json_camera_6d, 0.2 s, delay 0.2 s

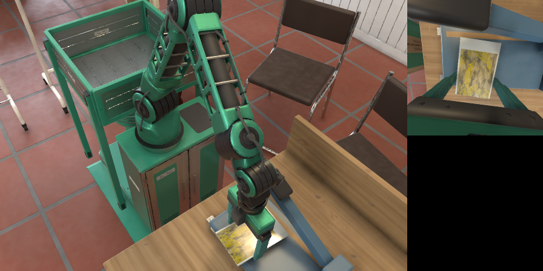R 111 273 957, -1 68 74, 51 64 -58, 109. Camera 953, 0 -68 -74
{"arm": {"position": [0.111, 0.273, 0.957], "rotation": [0.862, -0.370, 0.347, 0.507, 0.636, -0.581], "gripper": 0.109}}

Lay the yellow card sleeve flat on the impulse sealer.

{"arm": {"position": [0.139, 0.273, 0.980], "rotation": [0.816, -0.425, 0.390, 0.577, 0.604, -0.549], "gripper": 0.103}}
